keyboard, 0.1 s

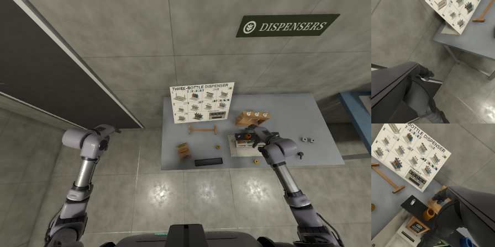R 408 752 200, -4 100 0, -13 0 99, 96, tips 15 -12 123, 26 105 124, 5 106 125, -11 40 66, -27 38 59. L -411 677 166, -22 95 -23, -24 -28 -93, 96, tips 15 12 123, 26 -105 124, 5 -106 125, -16 -106 122, -40 -102 103. Base. Camera 916, 0 93 36, 100 0 0

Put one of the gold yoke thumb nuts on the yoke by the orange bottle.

R> a24 r1 s5 q5 x1 thumb 0 4 1 index 0 -5 0 middle 0 -3 0
